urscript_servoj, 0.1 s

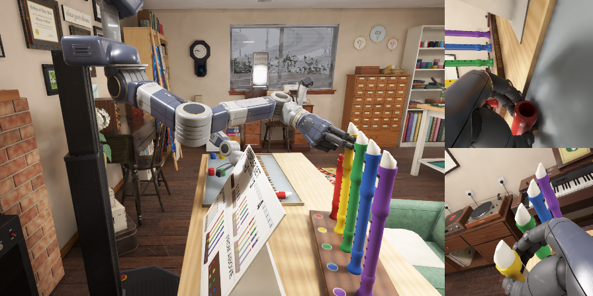R joints 52 74 -80 68 3 -82 157, 648 -550 303, 80 -41 -44, -45 -89 0, 20, tips 17 28 124, 24 63 125, 7 64 125, -11 43 56, -22 42 51. L joints -19 59 -91 38 86 -8 -71, 544 -265 25, 66 -23 -71, 26 96 -7, 28, tips 15 -26 124, 23 -71 126, 6 -68 125, -10 -40 66, -22 -39 60. Torso joints 675. Base. Camera 128 -1125 496, 26 92 -29, 96 -27 -1
servoj([0.9151, 1.2921, -1.3920, 1.1896, 0.0470, -1.4379, 2.7479]) # right
rq_move(201) # right
set_thumb([0.017, 0.028, 0.124]) # right
set_index([0.024, 0.063, 0.125]) # right
set_middle([0.007, 0.064, 0.125]) # right
set_ring([-0.011, 0.043, 0.056]) # right
set_little([-0.022, 0.042, 0.051]) # right
servoj([-0.3326, 1.0377, -1.5873, 0.6666, 1.4961, -0.1388, -1.2447]) # left
rq_move(180) # left
set_thumb([0.015, -0.026, 0.124]) # left
set_index([0.023, -0.071, 0.126]) # left
set_middle([0.006, -0.068, 0.125]) # left
set_ring([-0.010, -0.040, 0.066]) # left
set_little([-0.022, -0.039, 0.060]) # left
set_torso([0.675])
set_base([0.000, 0.000, 0.0000])

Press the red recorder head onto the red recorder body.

servoj([0.9024, 1.2706, -1.3874, 1.1629, 0.0333, -1.4223, 2.7482]) # right
rq_move(240) # right
set_thumb([0.018, 0.058, 0.112]) # right
set_index([0.021, 0.047, 0.120]) # right
set_middle([0.006, 0.050, 0.119]) # right
servoj([-0.3383, 1.0336, -1.5697, 0.6547, 1.5283, -0.1468, -1.2909]) # left
rq_move(196) # left
set_thumb([0.015, -0.030, 0.124]) # left
set_index([0.024, -0.071, 0.126]) # left
set_middle([0.006, -0.063, 0.125]) # left
set_little([-0.021, -0.039, 0.059]) # left
set_base([0.000, 0.000, -0.0002])
